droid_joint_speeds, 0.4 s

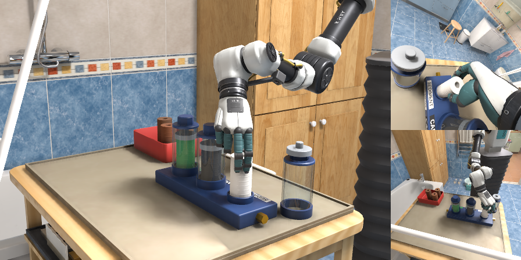R joints 31 16 77 35 -77 -33, 581 -292 928, 0 1 -100, 86 50 1, 36, tips 15 20 124, 25 71 126, 6 71 125, -10 43 56, -22 42 51. Torso joints 447. Base. Camera 1429 112 1244, -83 -50 -25, -52 85 0

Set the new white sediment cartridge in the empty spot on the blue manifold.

[0.01, 0.01, 0.03, 0.00, -0.03, 0.02, 0.51, -0.002, -0.032, 0.003, 0.001, 0.026, 0.002, -0.001, 0.025, 0.002, 0.000, -0.004, 0.008, -0.001, -0.004, 0.006, 0.000, 0.000, 0.000, 0.000]
